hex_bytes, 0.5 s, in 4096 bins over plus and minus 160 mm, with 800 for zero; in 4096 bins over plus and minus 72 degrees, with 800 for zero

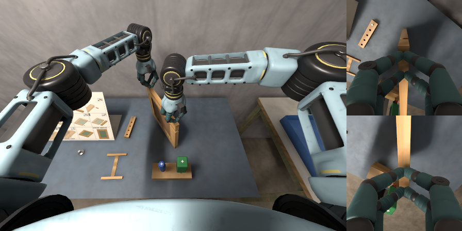R 1 426 288, 0 100 0, 85 0 52, 0, tips 19 -5 128, 19 5 129, -19 5 128, -19 -5 128. L -122 426 492, 0 100 -1, 85 1 52, 0, tips 18 5 130, 19 -8 131, -19 -6 130, -19 7 130. Base. Head 0 55. Camera 719, 0 82 57, 100 0 0

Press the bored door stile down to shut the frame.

7EF7F38C97F57F7800FBD80073686680091C8AE8009138A78006E18A77F37EB8CC7ED803800FFF800800800800800800800800800800800800800800800800800
